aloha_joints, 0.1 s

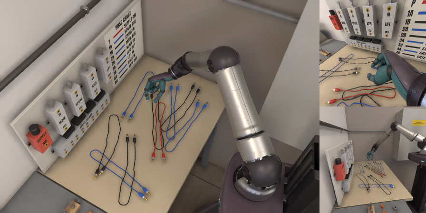R joints 53 60 -4 73 -113 -69 105, 514 -324 158, 11 66 -74, 99 -11 5, 11, tips 15 28 124, 15 65 125, 6 43 75, -10 40 66, -21 39 60. Torso joints 791. Base. Camera 245 507 1280, 16 -57 -80, -96 -27 0
[0.928, 1.055, -0.064, 1.280, -1.974, -1.196, 1.831, 0.12, 0.015, 0.028, 0.124, 0.015, 0.065, 0.125, 0.006, 0.043, 0.075, -0.010, 0.040, 0.066, -0.021, 0.039, 0.060, 0.791, 0.000, 0.000, 0.000]

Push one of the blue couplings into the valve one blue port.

[0.929, 1.075, -0.058, 1.256, -2.012, -1.225, 1.900, 0.12, 0.015, 0.028, 0.124, 0.015, 0.066, 0.125, 0.006, 0.043, 0.075, -0.010, 0.040, 0.067, -0.021, 0.039, 0.060, 0.791, 0.000, 0.000, 0.000]
